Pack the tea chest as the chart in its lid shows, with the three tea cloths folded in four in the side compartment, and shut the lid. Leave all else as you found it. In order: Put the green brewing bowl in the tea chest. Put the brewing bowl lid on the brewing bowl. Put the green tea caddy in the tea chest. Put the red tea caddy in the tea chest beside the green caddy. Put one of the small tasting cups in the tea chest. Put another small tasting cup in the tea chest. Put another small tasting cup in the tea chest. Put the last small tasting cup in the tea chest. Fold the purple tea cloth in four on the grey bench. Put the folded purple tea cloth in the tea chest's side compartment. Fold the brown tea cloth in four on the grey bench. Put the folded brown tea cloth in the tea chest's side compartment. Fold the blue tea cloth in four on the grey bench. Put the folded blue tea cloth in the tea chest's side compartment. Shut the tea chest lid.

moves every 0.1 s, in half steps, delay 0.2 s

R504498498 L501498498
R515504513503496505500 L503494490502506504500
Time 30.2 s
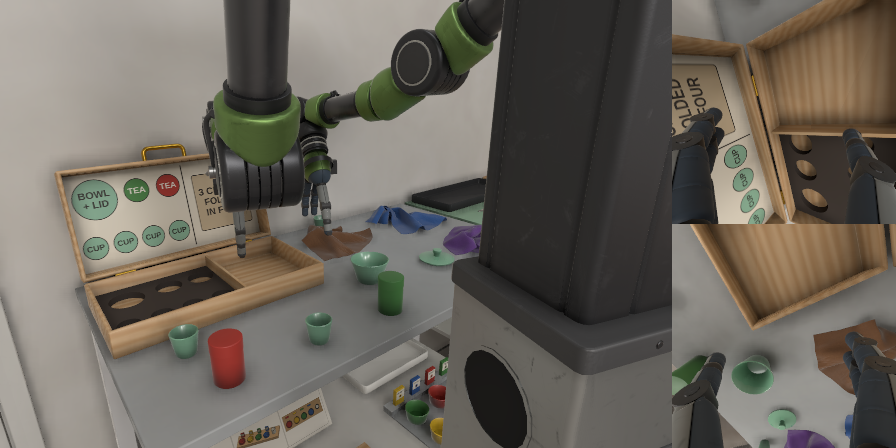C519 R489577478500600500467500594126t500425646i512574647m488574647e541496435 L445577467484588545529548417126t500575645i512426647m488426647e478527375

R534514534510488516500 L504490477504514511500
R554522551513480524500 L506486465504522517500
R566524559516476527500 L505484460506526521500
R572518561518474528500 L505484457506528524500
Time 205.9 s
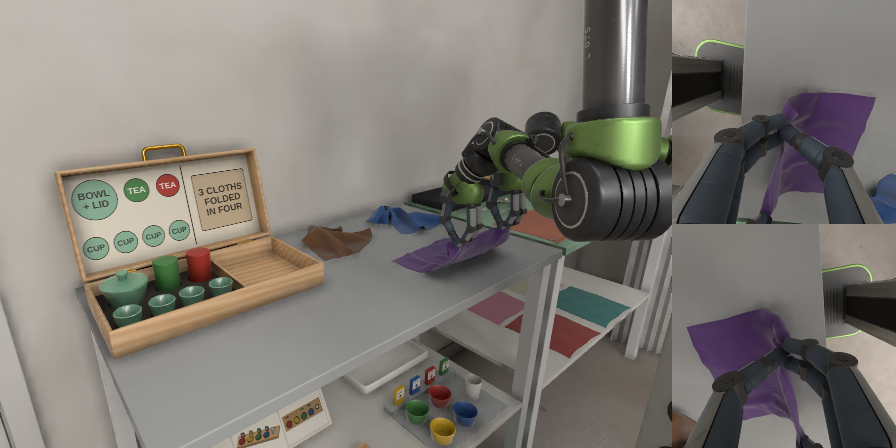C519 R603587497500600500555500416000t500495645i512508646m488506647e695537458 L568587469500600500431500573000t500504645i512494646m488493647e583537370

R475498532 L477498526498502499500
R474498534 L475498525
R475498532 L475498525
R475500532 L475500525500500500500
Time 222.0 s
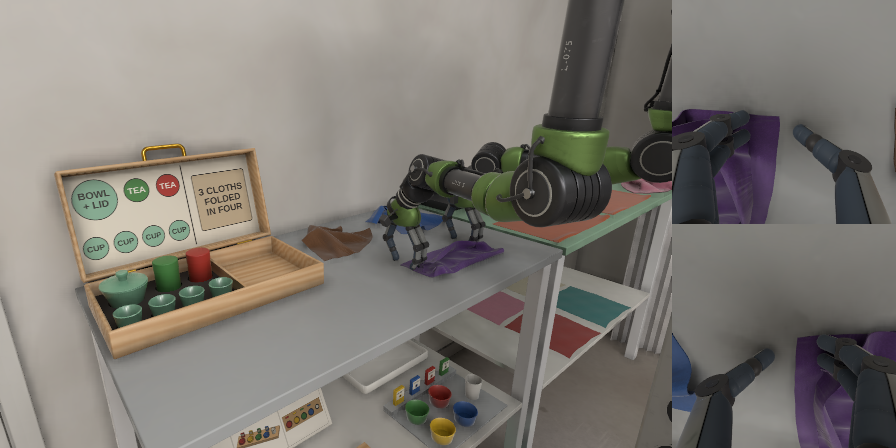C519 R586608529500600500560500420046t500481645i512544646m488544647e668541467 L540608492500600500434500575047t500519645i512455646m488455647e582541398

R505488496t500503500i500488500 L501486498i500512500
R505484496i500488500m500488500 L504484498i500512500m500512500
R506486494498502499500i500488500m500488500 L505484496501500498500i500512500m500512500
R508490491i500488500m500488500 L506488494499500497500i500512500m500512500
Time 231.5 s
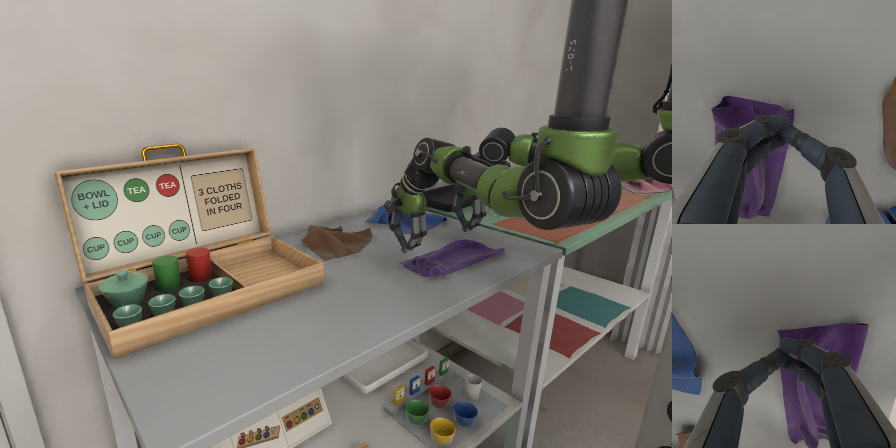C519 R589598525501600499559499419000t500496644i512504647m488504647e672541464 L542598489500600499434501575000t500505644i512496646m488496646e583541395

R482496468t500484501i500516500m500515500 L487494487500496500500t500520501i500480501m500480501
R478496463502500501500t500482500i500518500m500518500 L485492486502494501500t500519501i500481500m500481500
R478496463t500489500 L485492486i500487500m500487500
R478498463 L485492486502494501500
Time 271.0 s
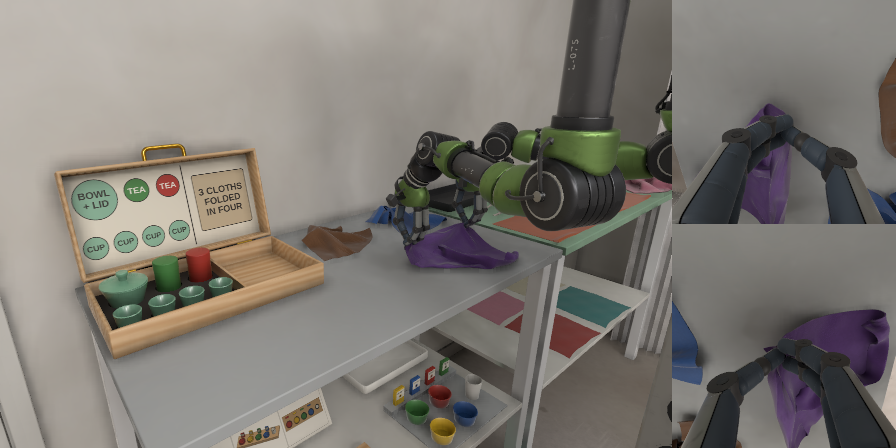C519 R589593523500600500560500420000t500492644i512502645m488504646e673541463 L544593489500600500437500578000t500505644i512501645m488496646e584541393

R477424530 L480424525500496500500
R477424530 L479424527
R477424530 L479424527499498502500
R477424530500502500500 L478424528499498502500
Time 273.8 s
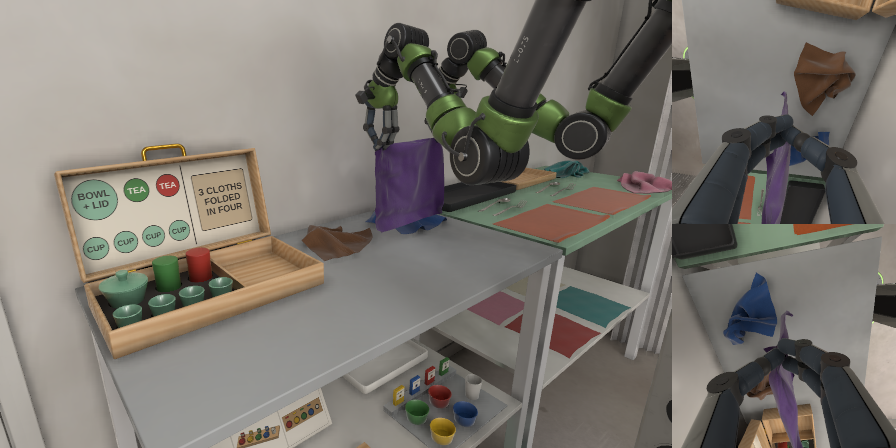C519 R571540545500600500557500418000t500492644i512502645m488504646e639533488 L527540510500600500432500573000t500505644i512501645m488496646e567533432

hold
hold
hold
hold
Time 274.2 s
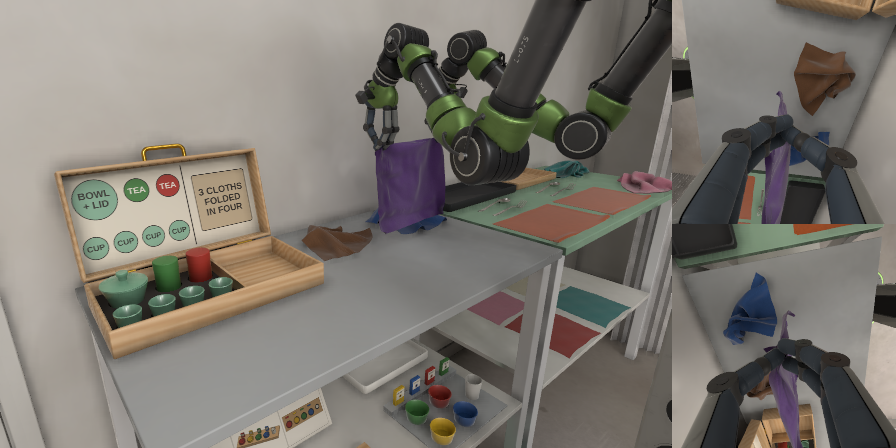C519 R571540545500600500557499418000t500492644i512502645m488504646e639533488 L527540510500600500432500573000t500505644i512501645m488496646e567533432

hold
hold
hold
hold
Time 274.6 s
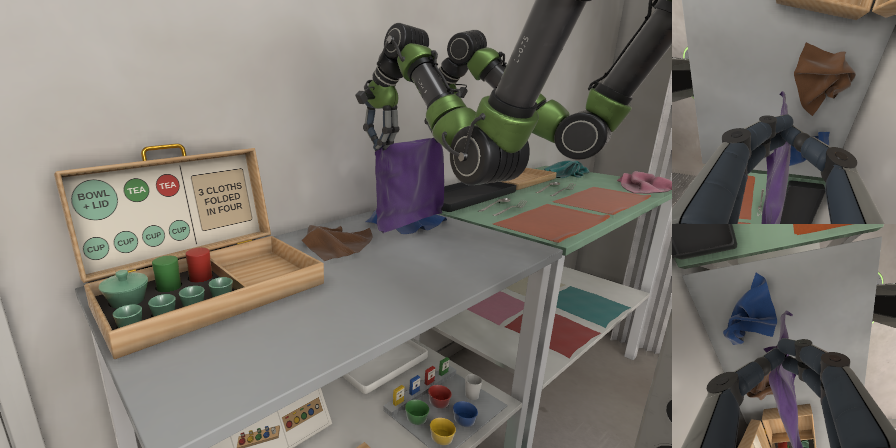C519 R571540545500600500557499418000t500492644i512502645m488504646e639533488 L527540510500600500432500573000t500505644i512501645m488496646e567533432

hold
hold
hold
hold
hold
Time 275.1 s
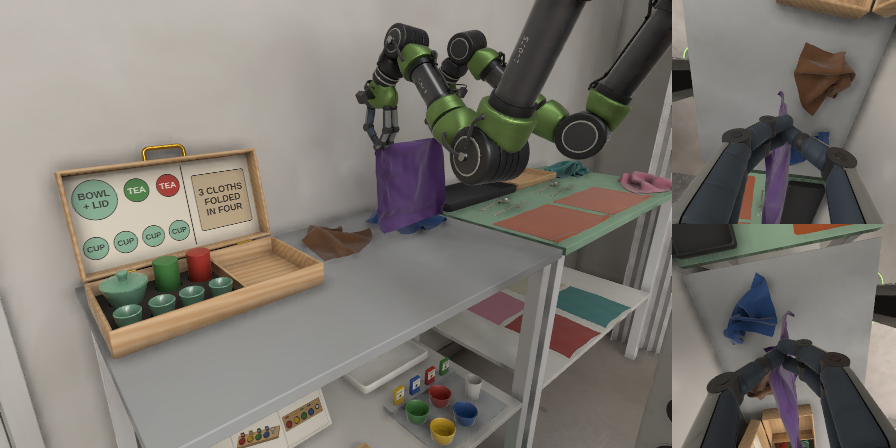C519 R571540545500600500557499418000t500492644i512502645m488504646e639533488 L527540510500600500432500573000t500505644i512501645m488496646e567533432

hold
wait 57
R506512509502502501500 L506512506
R511526516502504501500 L509526515500498500500
R515538526 L514538523500496500500
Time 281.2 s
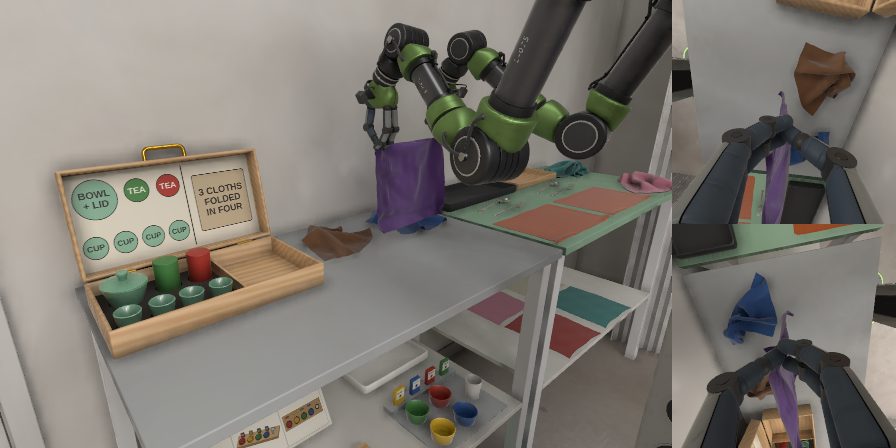C519 R571540545500600500557500418000t500492644i512502645m488504646e639533488 L527540510500600500432500573000t500505644i512501645m488496646e567533432

R516542527500504500500 L515542526
R517546522502504501500 L516546519500496500500
R517548511 L517548511
R517546496 L517548496
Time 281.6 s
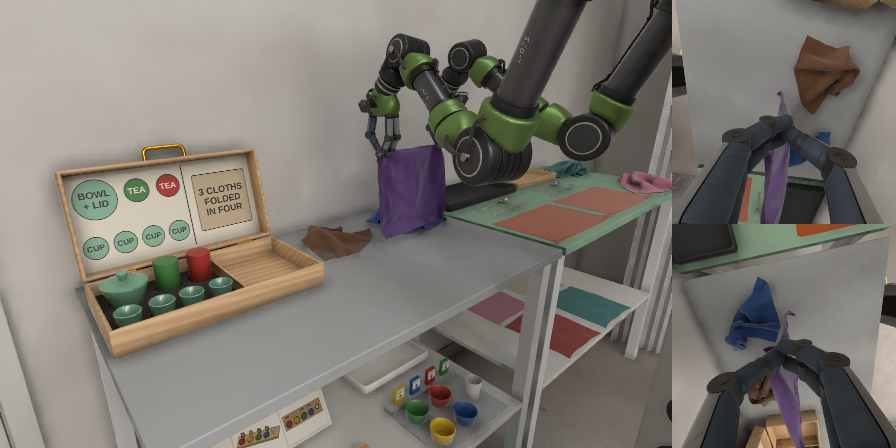C519 R573547550500600500555500416000t500492644i512502645m488504646e642534488 L529547514500600500431500572000t500505644i512501645m488496646e569534432

R516544482 L514546481
R515542472 L513542471
R514542466500498500500 L512540465
R512538462 L513538461
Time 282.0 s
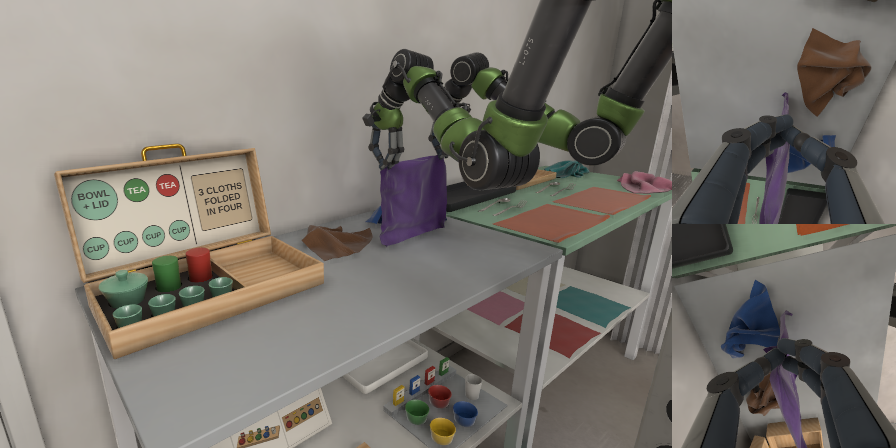C519 R576554549500600500554501416000t500492644i512502645m488504646e645536485 L531554514500600500430500572000t500505644i512501645m488496646e571535429

R512536458 L514536459
R514532455500498500500 L513532456
R515530453 L514530455
R515528453500498500500 L513528452
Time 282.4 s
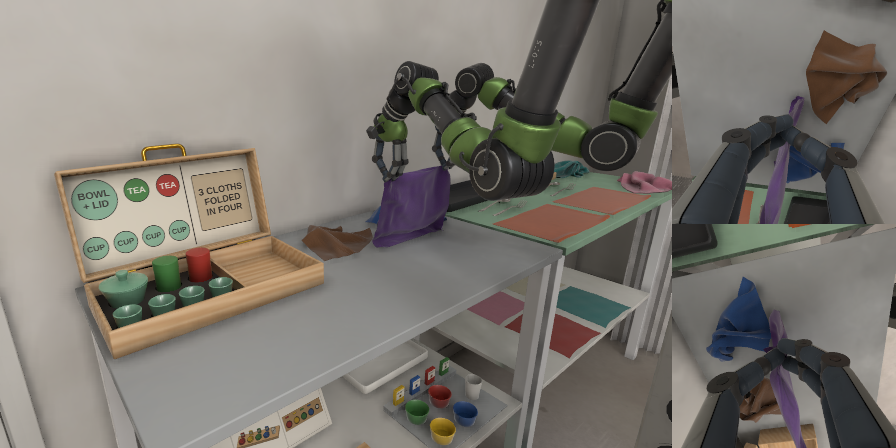C519 R577560543500600500555501416000t500492644i512502645m488504646e650538480 L533560508500600500430500572000t500505644i512501645m488496646e573538422

R513528452 L514528450500502500500
R515526453500498500500 L513526452
R515528453 L515528453
R518526452500498500500 L517526454
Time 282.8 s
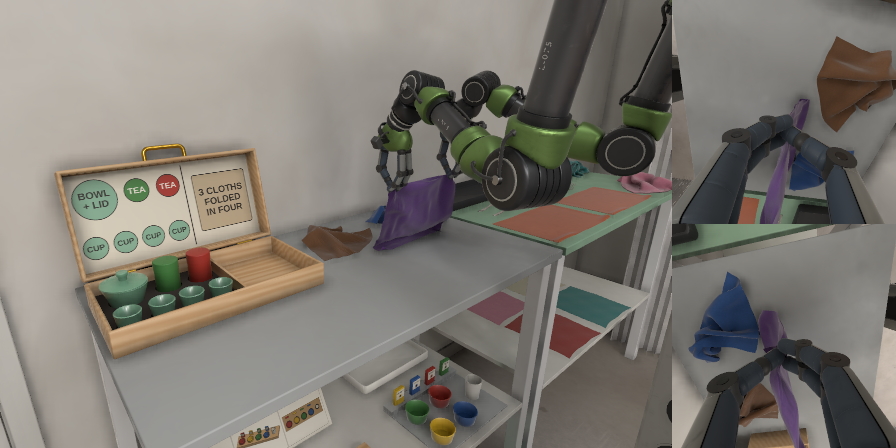C519 R580565536500600501556501417000t500492644i512502645m488504646e655539475 L535565500500600500431500572000t500505644i512501645m488496646e576540413

R520526453 L521528454500502500500
R523526455500498500500 L523526455
R525528456500496500500 L525526456
R526528458 L526526458
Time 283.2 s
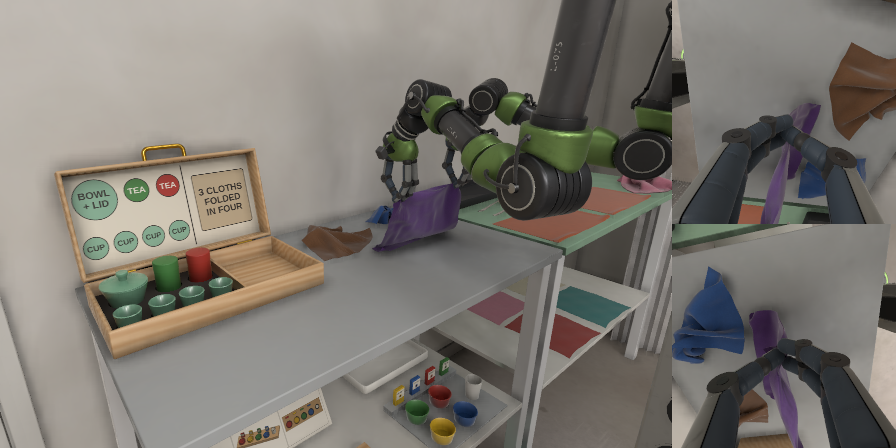C519 R582569529500600501557501418000t500492644i512502645m488504646e661540471 L538569493500600500431500573000t500505644i512501645m488496646e579541405

R526528458 L527528456500502500500
R526526458500496500500 L526528458
R528526459 L526526458
R529524457 L528524459500502500500
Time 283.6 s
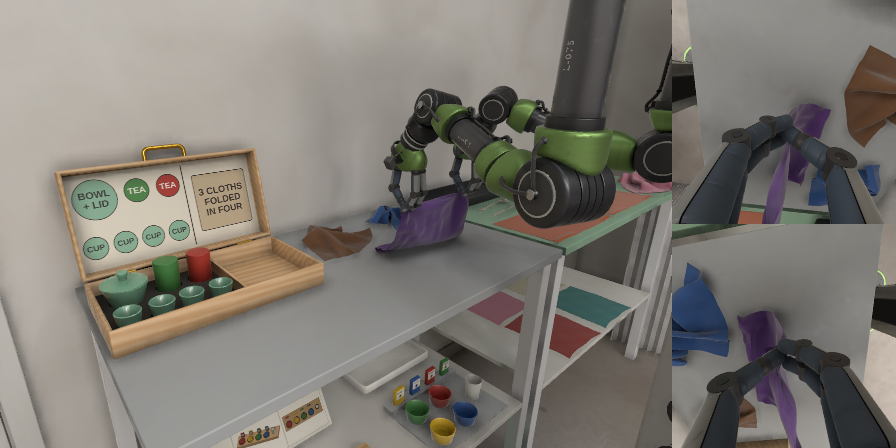C519 R587574521500600501558501419000t500492644i512502645m488504646e670541465 L542575486500600500432500573000t500505644i512501645m488496646e583541395

R531524458 L531524458
R531524458 L532524456
R533522459 L533522459500502500500
R533520459 L534522457
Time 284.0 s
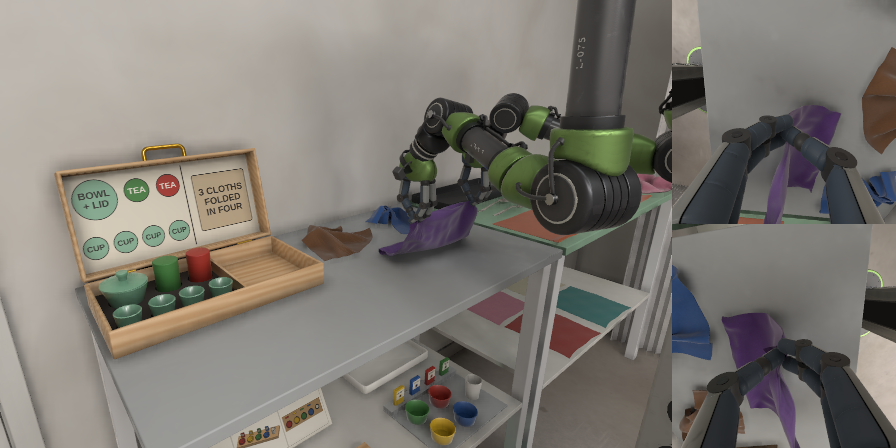C519 R591578515500600501559501419000t500492644i512502645m488504646e675541463 L546578480500600500433500574000t500505644i512501645m488496646e586540388

R533520459 L533520459500504500500
R534522457 L534520457
R534522457 L533520459
R533520459 L534522457500502500500
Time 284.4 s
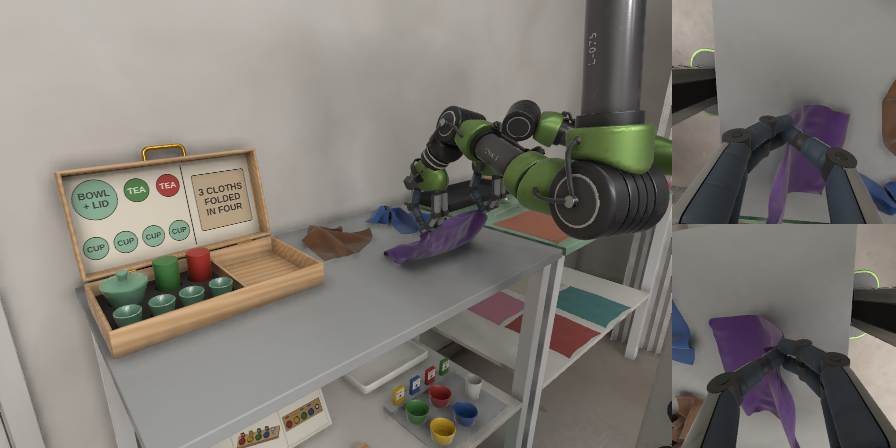C519 R596582509500600501559501419000t500492644i512502645m488504646e683540459 L551582473500600500434500575000t500505644i512501645m488496646e588539380

R533520459 L534522457
R533520459 L534520457500502500500
R531520461 L531518461500502500500
R525514471 L522514472
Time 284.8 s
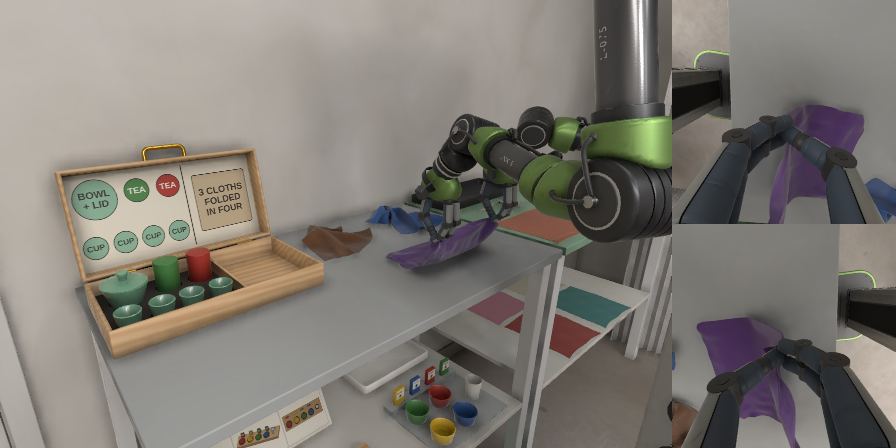C519 R601585502500600501559501419000t500492644i512502645m488504646e690538457 L556585467500600500434500575000t500505644i512501645m488496646e589537371

R515508483
hold
hold
hold
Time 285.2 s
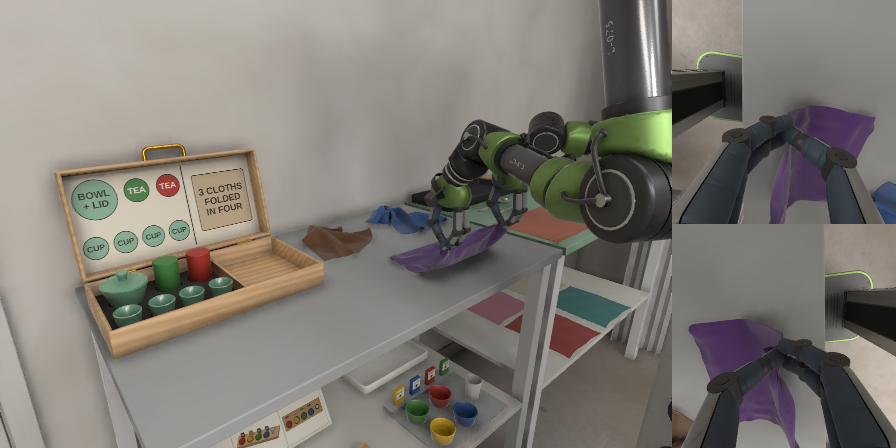C519 R604587498500600501559501419000t500492644i512502645m488504646e696537457 L560587463500600500435500576000t500505644i512501645m488496646e589535365

hold
R495498508 L494498510
R488498519 L487496520
R482496529 L481496531
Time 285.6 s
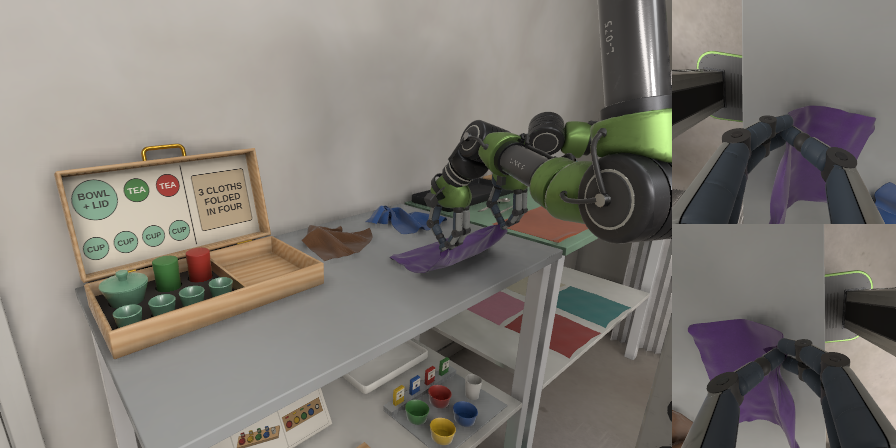C519 R604587498500600501559501419000t500492644i512502645m488504646e696537457 L560587463500600500435500576000t500505644i512501645m488496646e589535365

R480496532 L479496534
R480496532 L479496534
R481496531 L477496533
R481496531500498500500 L477496533
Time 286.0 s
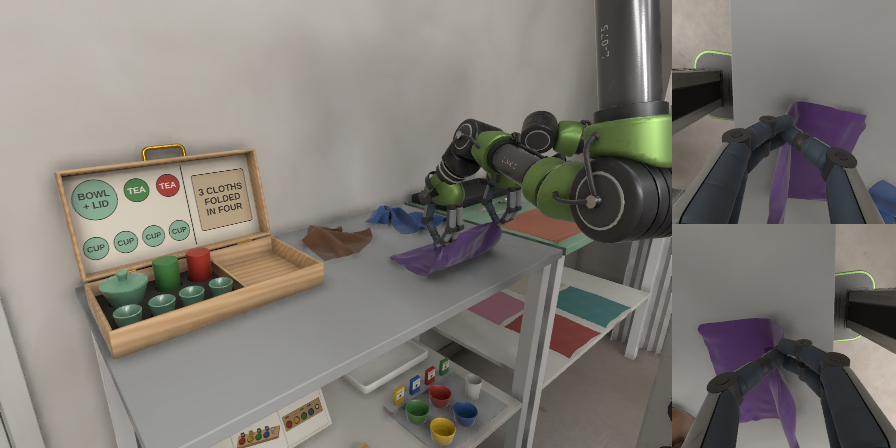C519 R601587503500600500559500419000t500492644i512502645m488504646e692538457 L556587468500600500435500576000t500505644i512501645m488496646e589537371

R479498530 L479496534
R480500532500500500500 L479500534
R481504531 L479504534
R481508531500502500500 L479508534
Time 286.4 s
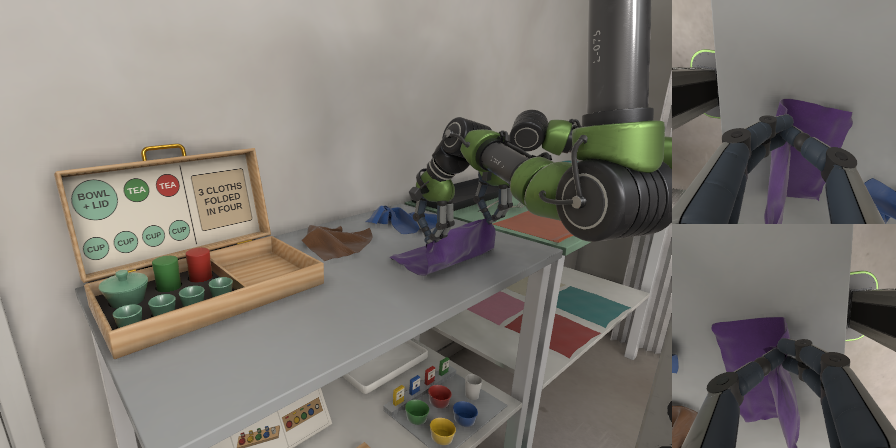C519 R598587508500600500560500420000t500492644i512502645m488504646e686539458 L553587473500600500435500576000t500505644i512501645m488496646e588539378

R482512529 L480512532
R482512529500502500500 L480512532
R482514529500504500500 L479514530
R482514529 L479514530500498500500
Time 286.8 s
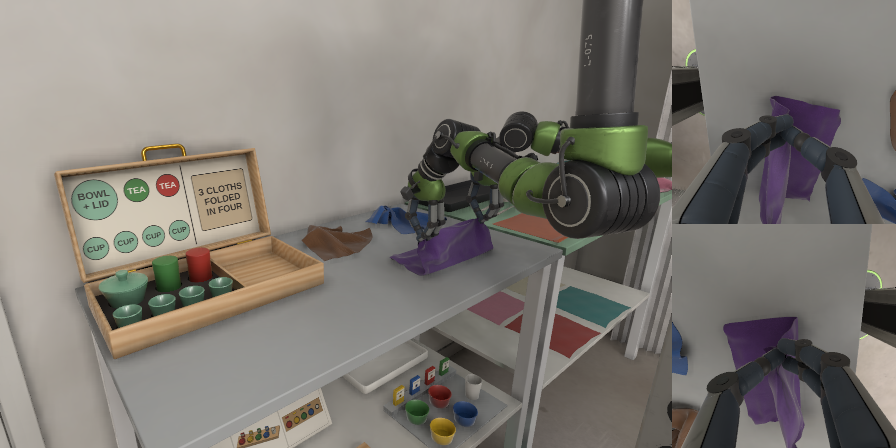C519 R595588513500600500559500419000t500492644i512502645m488504646e682540459 L550588478500600500435500576000t500505644i512501645m488496646e587540382

R482514529 L481514531
R483514527 L481514531
R483514527502502501500 L481516531502498501500
R484516525 L479516530
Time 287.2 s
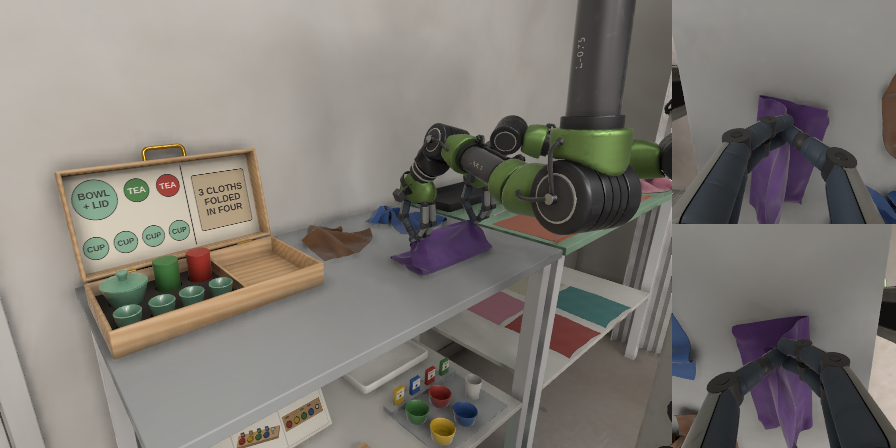C519 R591591518500600500558500418000t500492644i512502645m488504646e677541462 L546591484500600499434501575000t500505644i512501645m488496646e585541390

R481518526502504501500 L480518528
R481520526 L481520526500498500500
R481522526 L481522526
R482522524 L481522526
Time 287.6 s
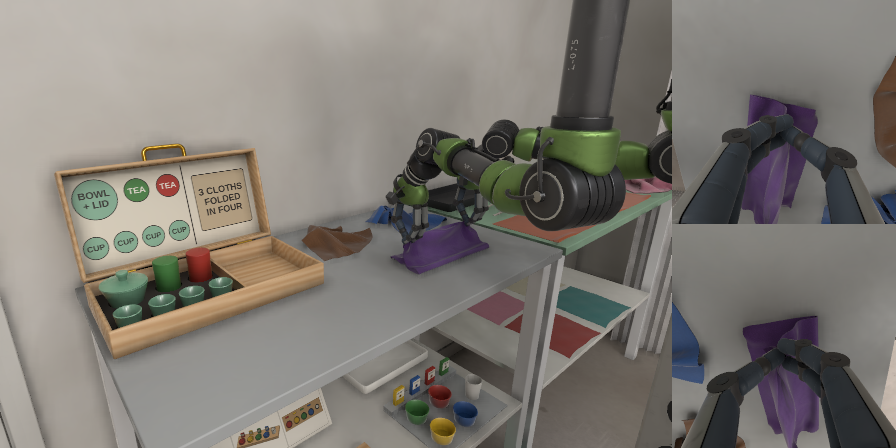C519 R589594522500600500557500418000t500492644i512502645m488504646e674541463 L543594489500600500434500575000t500505644i512501645m488496646e584541393

R482524524 L481522526
R484524523500502500500 L482524524500498500500
R485526521 L484526523
R489530517 L488530516
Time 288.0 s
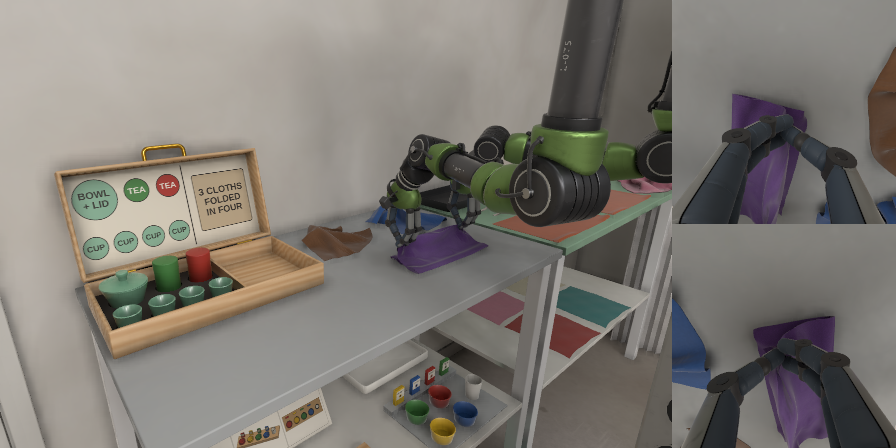C519 R586597526500600500556500417000t500492644i512502645m488504646e670541465 L540597493500600500433500575000t500505644i512501645m488496646e582541398

R495532508 L495532508
R504534498 L502534497
R509532489 L509532489
R510522487 L509522489502500501500
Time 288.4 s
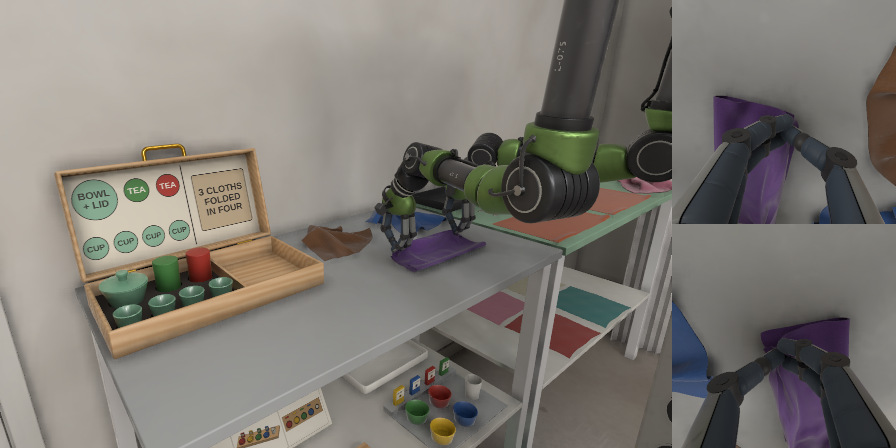C519 R584602529500600500555500417000t500492644i512502645m488504646e666541468 L538602496500600499433501574000t500505644i512501645m488496646e581541402

L506512490
hold
hold
hold
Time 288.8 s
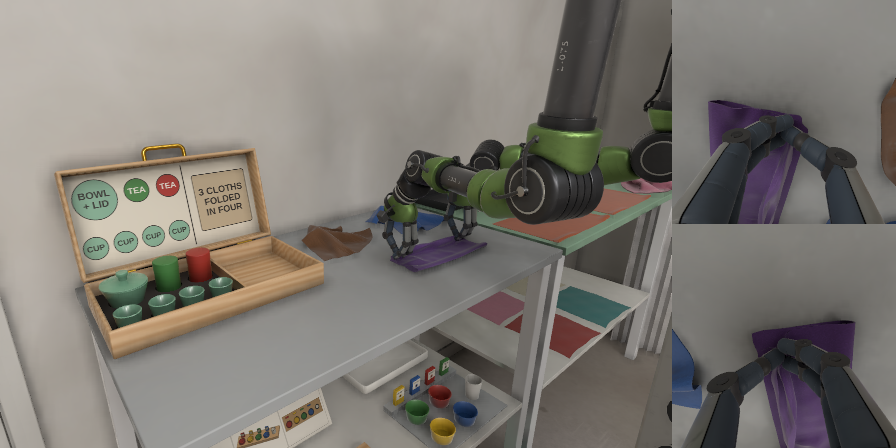C519 R585606527500600500555500417000t500492644i512502645m488504646e667541467 L539606494500600500433500574000t500505644i512501645m488496646e581541401

R500502500496500500500 L500502500497500498500
R503504499494502499500 L500504500495498497500
hold
hold
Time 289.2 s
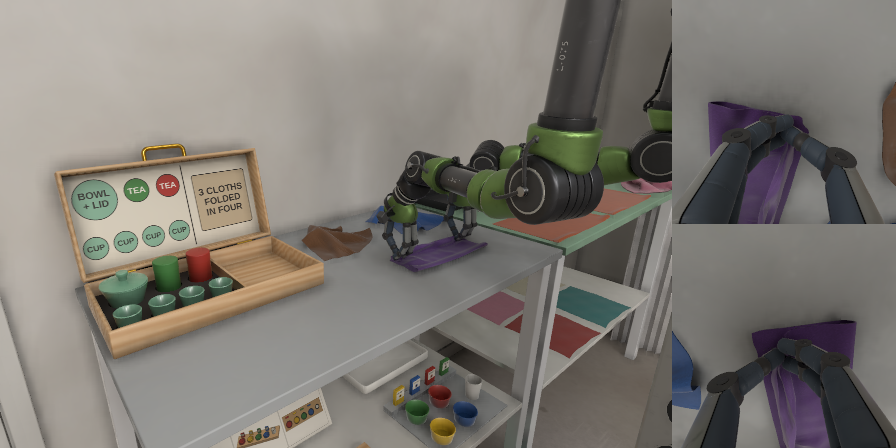C519 R585606527500600499555499417000t500492644i512502645m488504646e667541467 L539606494501600499433501574000t500505644i512501645m488496646e581541401

R501500498
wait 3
R501502498
L501502498
R501504498
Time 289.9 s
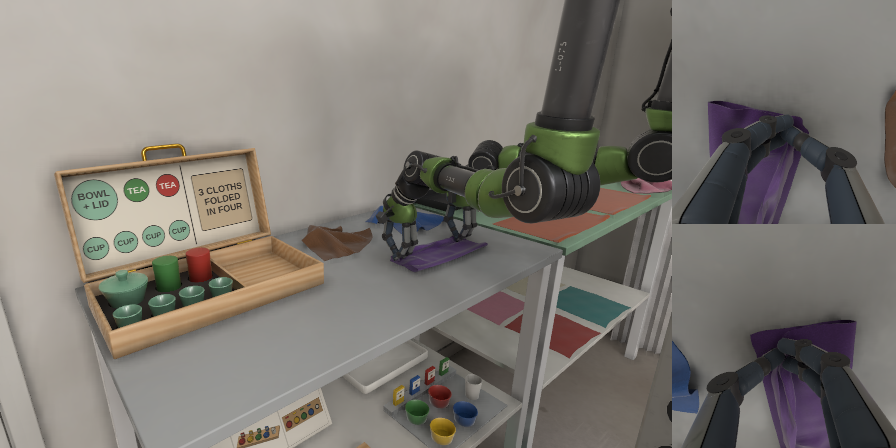C519 R585607527501600497555497416000t500492644i512502645m488504647e666541467 L539607494501600498432503573000t500505644i512501645m488496646e581541402

hold
hold
hold
hold
Rt500517491i500489494m500485492 Lt500484490i500511493m500514492
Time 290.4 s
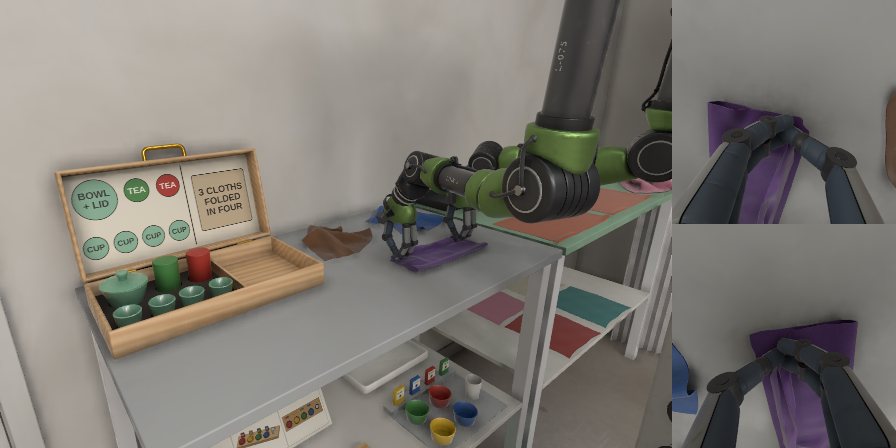C519 R585607527501600497555497416000t500492644i512502645m488504646e666541468 L539607494501600498432503573000t500505644i512501645m488496646e581541402

Rt500504497i500502498m500499497 Lt500498497i500496498m500501497
Rt500488501i500512500m500515500 Lt500515501i500485501m500485500
Rt500482502i500518501m500518500 Lt500520502i500480501m500485500
Rt500479502i500524502m500521501 Lt500523503m500478501
Rt500485502i500521502m500513501 Lt500513501i500484501m500487500
Rt500489501i500516501m500506501 Lt500507501m500493501
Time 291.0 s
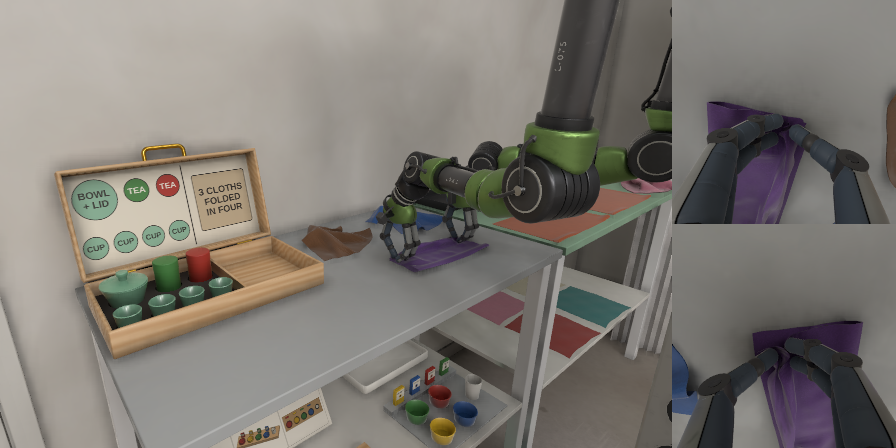C519 R585607527501600497555497416016t500482645i512513645m488517646e666541468 L539607494501600498432503573015t500518645i512487646m488484646e581541402

Ri500508500m500501500 Lt500503500
Rt500495500i500499500
Rt500502499m500497499
Rt500509498i500492499m500494498 L501502498
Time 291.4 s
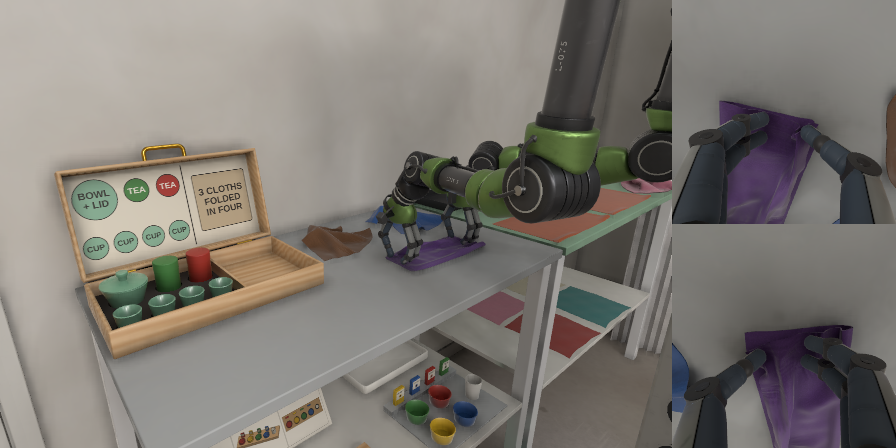C519 R585607527501600498555498416040t500471645i512530646m488525647e666541467 L539607494501600498432503573036t500528645i512475646m488475647e581541402

Rt500515496i500489497m500490497 Lm500502499
Rt500516496i500489497m500489497 Lt500496500i500503500m500504499
R501500498t500510498m500493499 Lt500494499i500505499m500506499
R500500500t500502500i500498500m500497500
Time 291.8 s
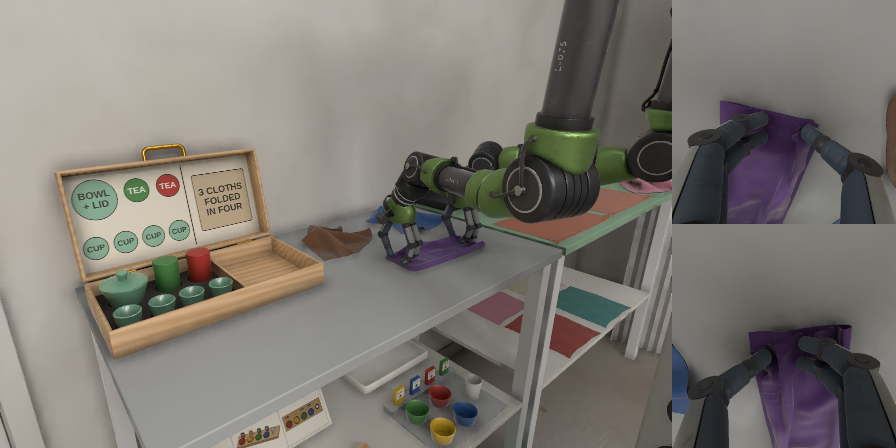C519 R585608527501600497555497416018t500483642i512520644m488517644e666541467 L539607494501600498432502573035t500527645i512475646m488476646e581541402

R500502500t500487504i500507503m500511503 L501502498t500496499
Li500502500
R501504498
Rt500492502i500506501 Lt500501501i500500501
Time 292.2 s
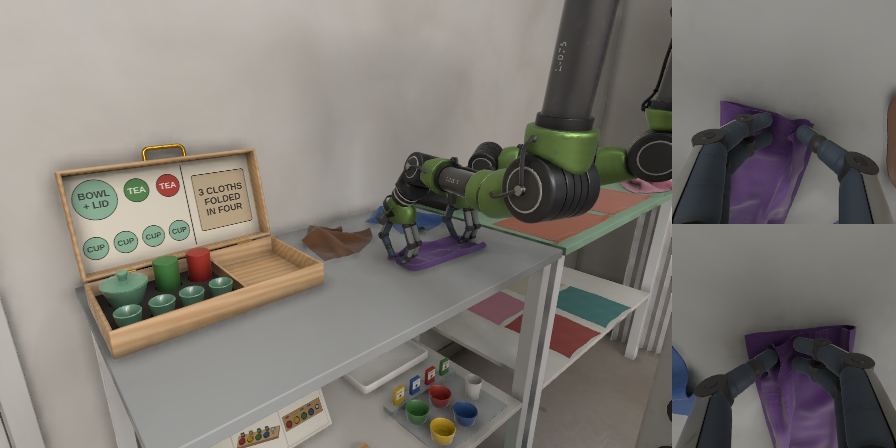C519 R585608527501600497555497416020t500482643i512520645m488518645e666541468 L539607494501600498432503573025t500522644i512479646m488480646e581541402

Rt500493502i500505501
Rt500493502i500505501 Lm500499500
Rt500492502i500505501
Rt500492502
Rt500491502
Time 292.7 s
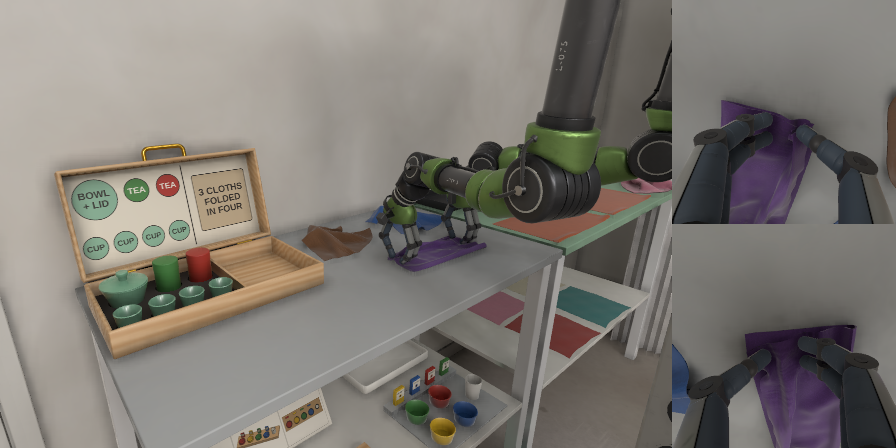C519 R585607527501600498555498416031t500477644i512524646m488525646e666541468 L539607494501600498432502573025t500522645i512479646m488480646e581541402

Ri500504501
Rt500491502
Rt500491502
Rt500492502i500503501 Lt500502501
R503502499t500492502 L502496501m500500501
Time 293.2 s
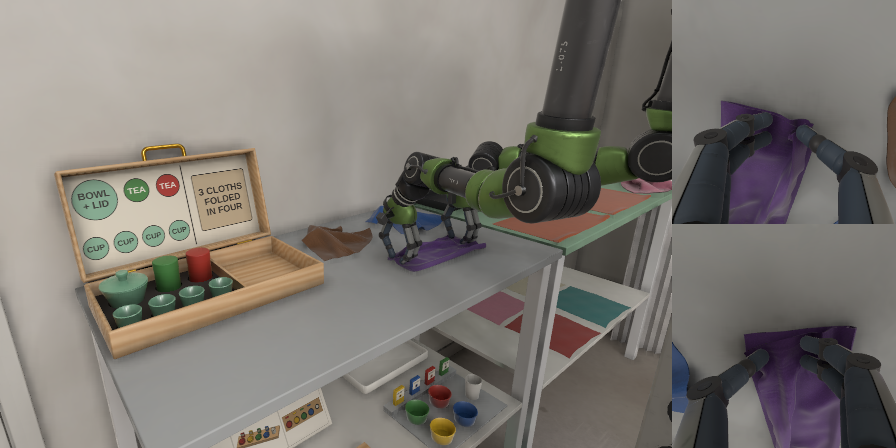C519 R585607527501600498555498416035t500474645i512526646m488525647e666541468 L539607494501600498432502573025t500522645i512479646m488480646e581541402

R503490499501498498500i500502501 L501486498502502501500
R503480499503498499500t500493502 L501476498
R504472500i500499500 L499468497503502502500m500501500
R507466500t500502500i500498499 L499464494t500502500i500496500m500496500
R509464501502500501500t500506499i500497499 L498464492t500503500m500495500
